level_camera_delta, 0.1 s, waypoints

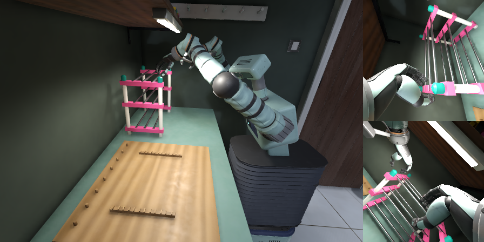R 32 128 1043, -42 90 -6, -90 -43 -12, 40, tips 10 11 105, 17 65 106, 4 62 107. L -99 149 873, -51 84 -18, 58 17 -80, 32, tips 12 -17 104, 18 -62 105, 3 -62 105. Base. Camera 512, 2 42 91, 100 -4 0

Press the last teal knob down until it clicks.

R500500500500500500501t500499500i500500500m500500500 L500500500500500500501t500501500i500500500m500500500 B500499500
